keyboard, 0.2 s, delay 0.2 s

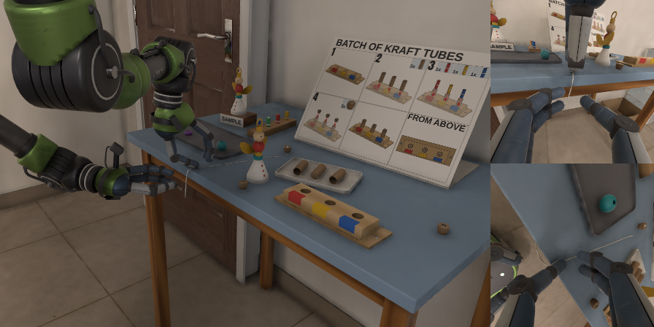R -96 361 873, 47 87 18, 80 -50 32, 15, tips 0 -16 146, 12 15 147, -12 16 146. L -166 406 845, 93 14 34, 35 0 -94, 22, tips 0 20 146, 12 -19 147, -12 -19 147. Base. Camera 1185, 1 39 92, 100 -2 0

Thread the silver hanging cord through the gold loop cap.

R> z5 thumb 0 -1 0
